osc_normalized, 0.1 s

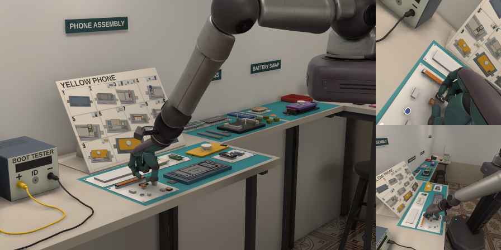R 582 73 21, 0 -1 -100, 89 -46 0, 11, tips 17 27 106, 18 64 108, 7 43 74, -10 41 66, -21 39 59. Camera 58 1382 525, 28 -93 -24, -96 -29 0

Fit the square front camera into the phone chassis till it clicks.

[0.000, 0.000, 0.000, 0.000, 0.000, 0.000, 0.82, 0.000, 0.012, -0.001, 0.000, 0.000, 0.000, 0.000, 0.000, 0.000, 0.001, -0.006, -0.005, 0.000, 0.000, 0.000]
